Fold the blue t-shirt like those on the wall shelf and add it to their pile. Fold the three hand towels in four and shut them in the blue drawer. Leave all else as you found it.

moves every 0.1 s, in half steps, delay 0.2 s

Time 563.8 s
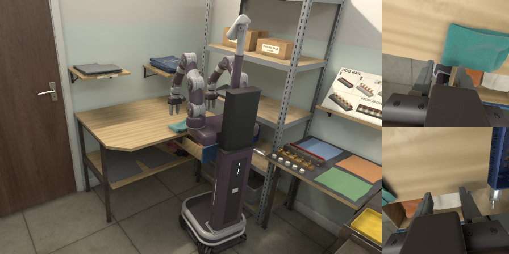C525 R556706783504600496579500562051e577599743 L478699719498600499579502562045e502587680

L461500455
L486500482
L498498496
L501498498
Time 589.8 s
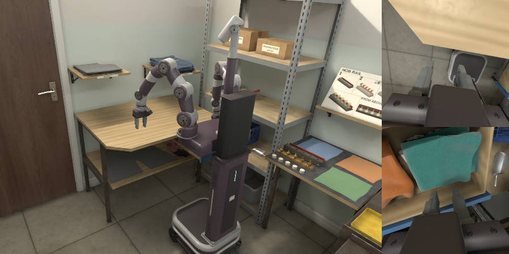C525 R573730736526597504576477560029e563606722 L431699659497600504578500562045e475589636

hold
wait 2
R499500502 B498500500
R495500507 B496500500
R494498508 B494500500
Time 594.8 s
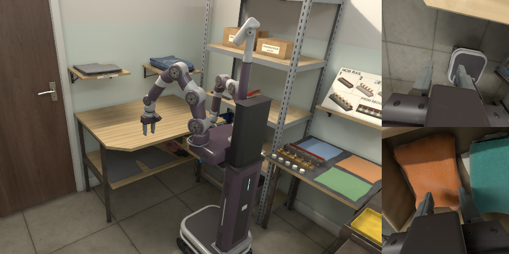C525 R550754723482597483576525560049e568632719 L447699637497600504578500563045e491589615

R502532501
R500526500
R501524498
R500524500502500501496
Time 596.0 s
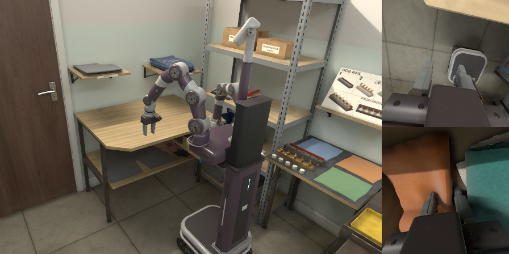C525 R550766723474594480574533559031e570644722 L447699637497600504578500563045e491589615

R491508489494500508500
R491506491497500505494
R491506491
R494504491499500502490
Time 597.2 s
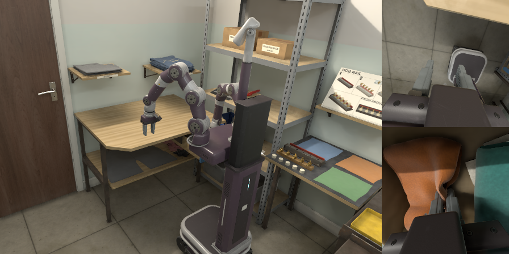C525 R547765721469592476572540557010e571644721 L447699637497600504578500563045e491589615

R489472487503500495500
R487464488503500495500
R487462488502500494500
R489464487502498494500
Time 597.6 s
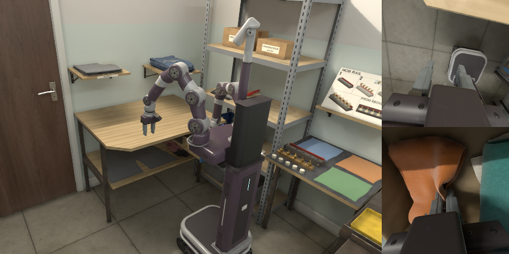C525 R545761720471593478573536558009e568638718 L447699637497600504578500563045e491589615

R495476494
hold
R501498498
hold
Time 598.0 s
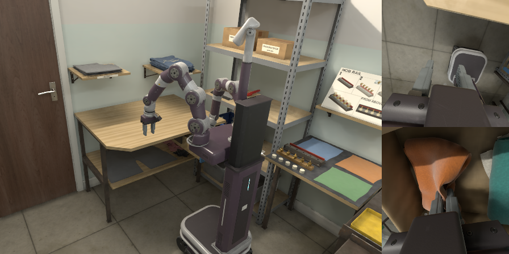C525 R543755718474594479574533559009e566633716 L447699637497600504578500563045e491589615

hold
R498492496503502500500
R495482494504502498500
R493472490505500493500
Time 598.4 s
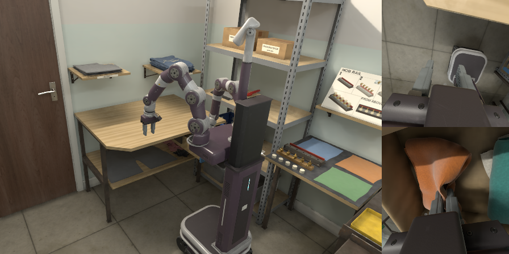C525 R543755718474594479574533559009e566632715 L447699637497600504578500563045e491589615

R491466489505500493500
R491464489505500493500
R490464490506500492500
R491464489504498491500
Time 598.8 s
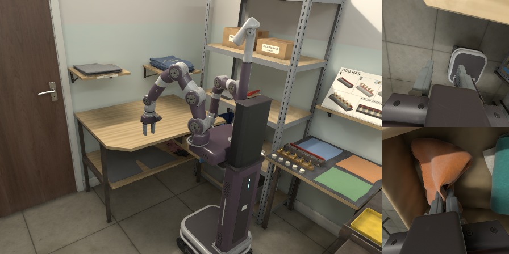C525 R541749716477596483575528559009e563625711 L447699637497600504578500563045e491589615

R491464489501498491500
R493464490501500491500
R494466491501500491500
R496472492501500491500
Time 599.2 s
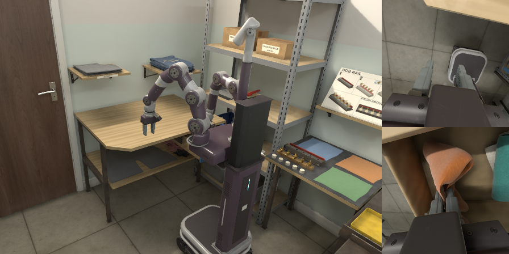C525 R539741714484598485576522560009e559617707 L447699637497600504578500563045e491589615

R497482493
R501492496
R501496498
hold
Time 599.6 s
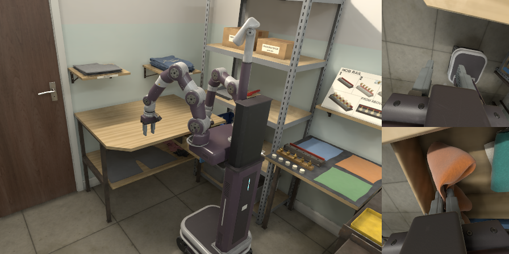C525 R538736713488598486577518561009e558613705 L447699637497600504578500563045e491589615

R501498498501500498500
hold
hold
R503500500
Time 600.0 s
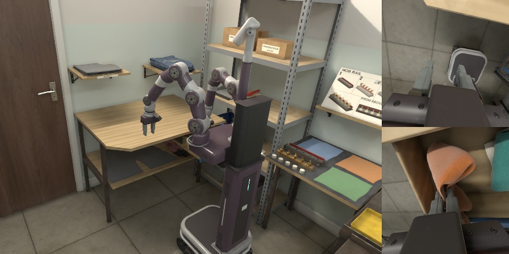C525 R538736713488598486577518561009e557613705 L447699637497600504578500563045e491589615

hold
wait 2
R513496507503498495500
R524492517505498489500
R536490526509500484500
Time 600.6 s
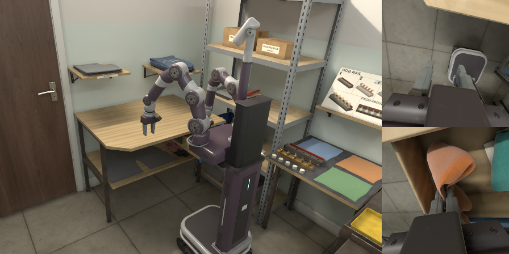C525 R538736713489598486577517561009e557613705 L447699637497600504578500563045e491589615

R544490531512500479500
R547494534513500478500
R544500531515500476500
R539508528516500477500
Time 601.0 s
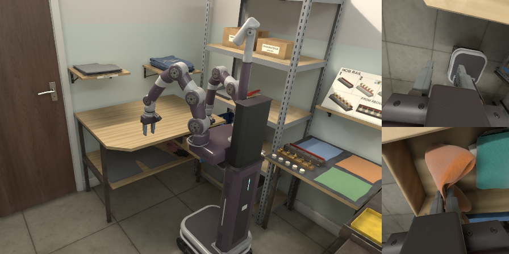C525 R545734719500600492578505562009e558610707 L447699637497600504578500563045e491589615

R531514525516500482500
R516518512512500487500
R500520500510500490500
R491522491506500492500
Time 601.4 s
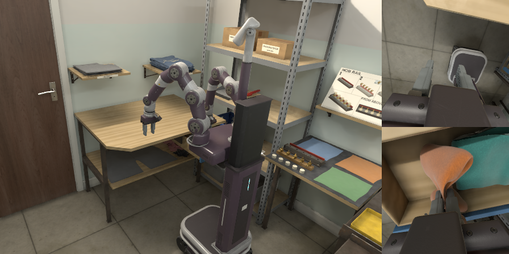C525 R552737724513599501578489562009e556613708 L447699637497600504578500563045e491589615

R487524488503500495500
R485524487
R485522487
R486520485501500498500
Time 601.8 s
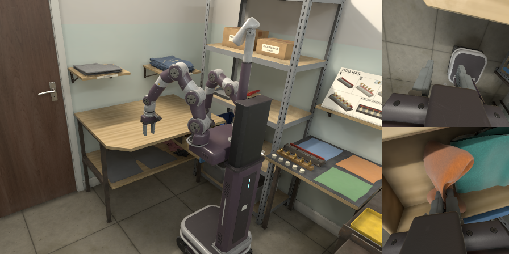C525 R550742723518598505577483561009e551618706 L447699637497600504578500563045e491589615

R483520486
R482522484e474520499 Le499502502
R483522486
R483522486499500502500
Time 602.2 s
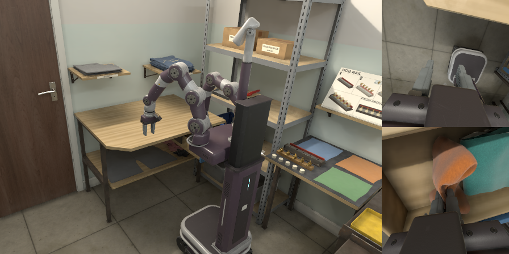C525 R546747720518598505577482561009e546623705 L447699637497600504578500563045e491589615

R483524486498500503500
R484524484495500504500
R483522486495500504500
R488516489
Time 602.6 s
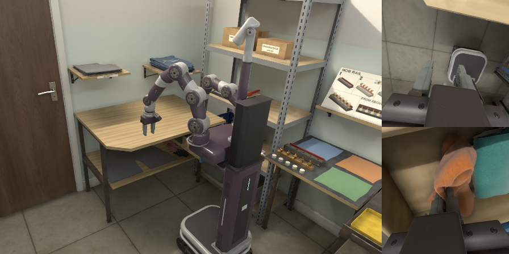C525 R542752717517598504577484561009e543628705 L447699637497600504578500563045e491589615

R491512491498500503500
hold
hold
hold
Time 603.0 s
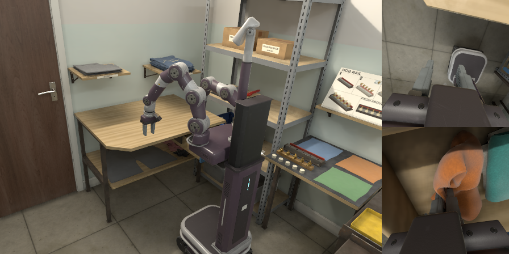C525 R540755715515599501578487562009e541630705 L447699637497600504578500563045e491589615

R504488501
R509474501499500502500
R512458504498500503500
R514448505496500502500
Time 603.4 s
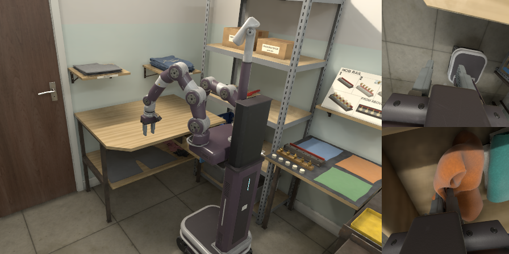C525 R540754715515599501578488562009e542628705 L447699637497600504578500563045e491589615

R512444504496500502500
R512440501498500503500
R510432500498500503500
R507424497498500503500
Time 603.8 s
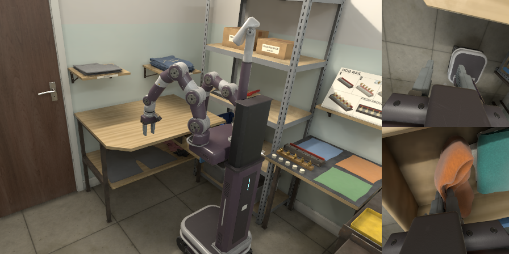C525 R542743716513599499578491562009e548617704 L447699637497600504578500563045e491589615

R503420495499502504500
R500420493499504504500
R499428492499508504500
R497442490499514504500
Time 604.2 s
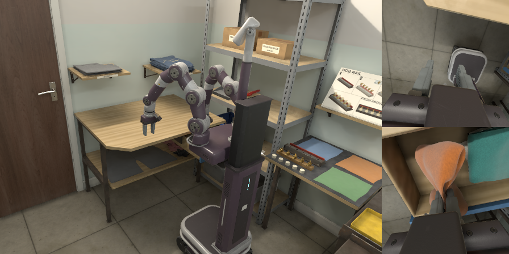C525 R543725715509600499579493561009e556603698 L447699637497600504578500563045e491589615

R494458488499524504500
R492472487500530503500
R493480485500534503500
R493484485500536503500
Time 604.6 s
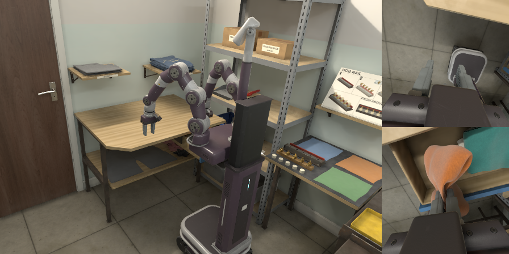C525 R542716713506600499586495551009e560596692 L447699637497600504578500563045e491589615

R493484485500538503500
R493484485500538503500
R493484485500536503500
R490484486500536503500
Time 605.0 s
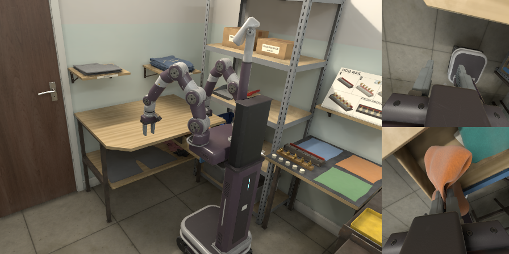C525 R540713710504600498596496528009e562594689 L447699637497600504578500563045e491589615

R492486484502536501500
R492486484502538501500
R490490483500538503500
R487492481500536503500
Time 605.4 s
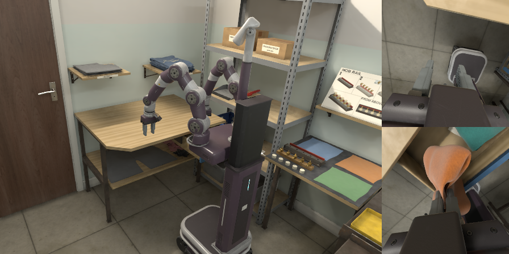C525 R538710707503600498600497502009e563592686 L447699637497600504578500563045e491589615

R486496478500536500500
R483500476500538500500
R481502474500538500500
R483502473500536500500
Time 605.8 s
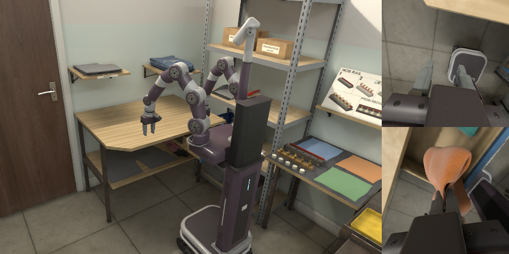C525 R535709703501600498597498476009e561591683 L447699637497600504578500563045e491589615

R483502473500536500500
R483502473500536500500
R483502473500538500500
R483502473500538500500
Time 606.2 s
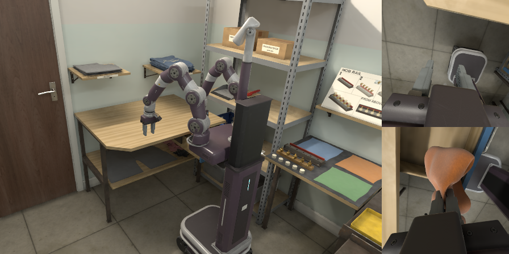C525 R531710698501600499587498451009e559592680 L447699637497600504578500563045e491589615

R483502473500536500500
R483502476500536500500
R487502481500530500500
R492500487500520500500
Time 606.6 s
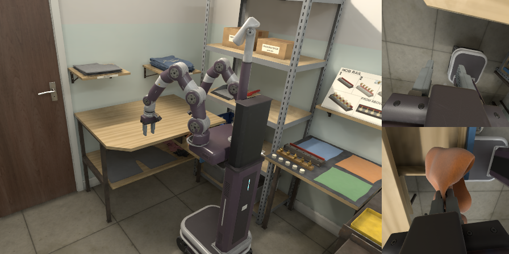C525 R527711692501600499572498430009e556593678 L447699637497600504578500563045e491589615

R496500492
R501498496499504502500
R503498500
hold
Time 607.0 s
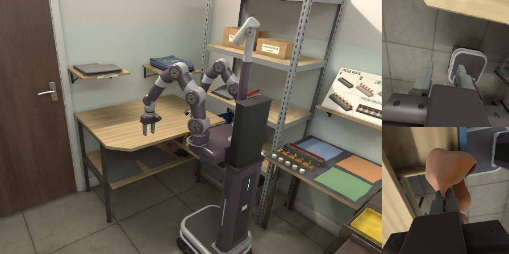C525 R524711690501600498563498422009e555593677 L447699637497600504578500563045e491589615

R503498500500502500500
hold
hold
hold
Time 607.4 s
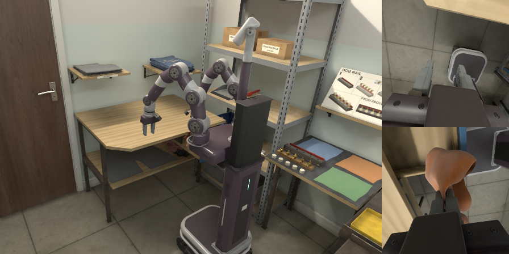C525 R525711690501600498563498422009e555593677 L447699637497600504578500563045e491589615

B506500500
B519500500
R500500503500502500500 B534501499
B546501499
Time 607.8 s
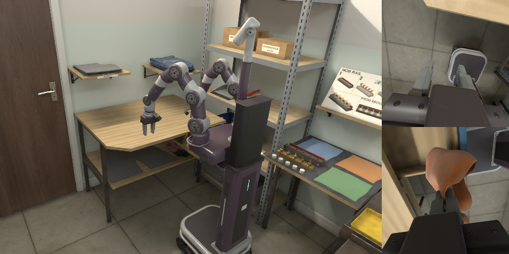C525 R523711691501600499563499422009e553593679 L446698639497600505578500563045e489589617

B550501499
B546500499
B535500499
B519500500
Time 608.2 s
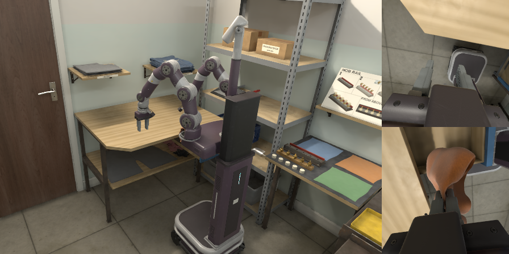C525 R510711708501600498562498422009e541593694 L432699656497600504578500562045e477589632

hold
hold
hold
hold
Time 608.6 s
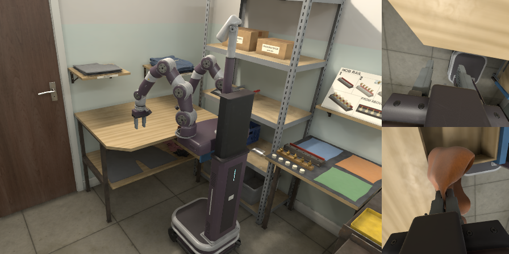C525 R508711710501600499562498422009e538592697 L430698658497600504578500562045e474589636

hold
hold
hold
hold
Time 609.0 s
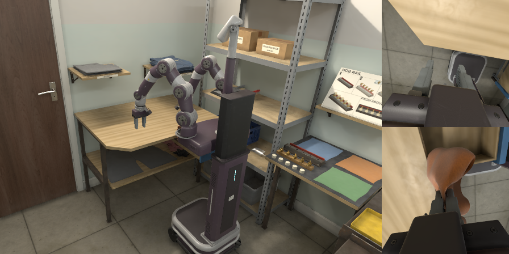C525 R507711711501600498562498422009e538593698 L430699659497600504578500562045e474589636

hold
hold
hold
hold
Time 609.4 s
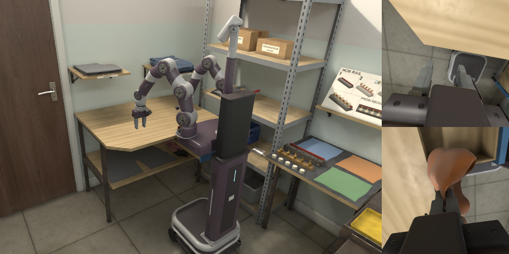C525 R508711711501600498562498422009e538593698 L430699659497600504578500562045e474589636

hold
hold
hold
hold
hold
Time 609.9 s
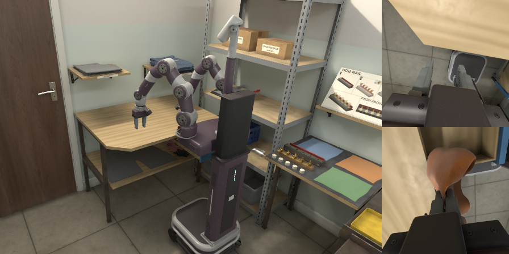C525 R508711711501600498562498422009e538593698 L430699659497600504578500562045e474589636

R500506503
R497516505
R491522513498502499500
R486524520
R480518528
